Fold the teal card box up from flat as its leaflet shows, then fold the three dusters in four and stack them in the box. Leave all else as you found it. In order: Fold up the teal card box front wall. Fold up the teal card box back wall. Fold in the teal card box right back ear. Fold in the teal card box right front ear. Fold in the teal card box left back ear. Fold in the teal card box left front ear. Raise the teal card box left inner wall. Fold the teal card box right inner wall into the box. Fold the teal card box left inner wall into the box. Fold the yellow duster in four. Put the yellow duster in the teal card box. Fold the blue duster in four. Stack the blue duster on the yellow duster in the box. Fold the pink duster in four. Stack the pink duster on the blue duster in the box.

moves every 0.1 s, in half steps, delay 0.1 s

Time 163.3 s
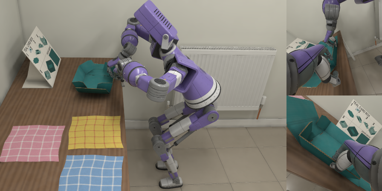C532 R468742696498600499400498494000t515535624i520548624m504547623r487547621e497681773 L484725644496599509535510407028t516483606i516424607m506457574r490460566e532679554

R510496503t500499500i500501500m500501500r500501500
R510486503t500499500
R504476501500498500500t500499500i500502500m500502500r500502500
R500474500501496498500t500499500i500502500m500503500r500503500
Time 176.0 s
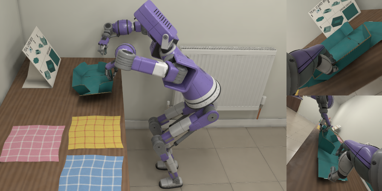C532 R445734755492593463480463409027t516518606i516577608m507544575r490540566e523689792 L467735679500600501600500507000t516461624i520448626m505449625r488451622e491669607

R484510495490498503500 L490482490
R487508498493498502500 L490486493498496499500
R490504497496498502500 L494490495t503471486i499520490m500508496
L497494498500498500500
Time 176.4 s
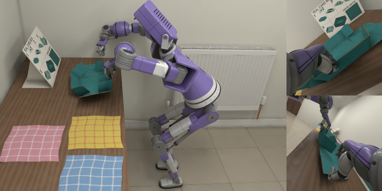C532 R442736754491590458482457412027t516518606i516577608m507544575r490540566e518691790 L465732678501600500600499510000t516460624i520448626m505449625r488451622e492667606

hold
hold
hold
R496506499500498500500
R491512498500496500500
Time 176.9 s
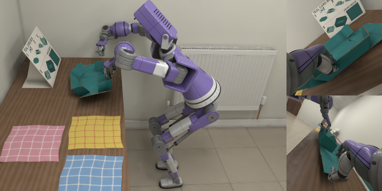C532 R442736754491590457483457412027t516518606i516577608m507544575r490540566e517691789 L464731677500600500600500510000t516460624i520448626m505449625r488451622e492667605

R486520495498492499500
R484524495498490499500
R481528496500490500500
R480526497500490500500
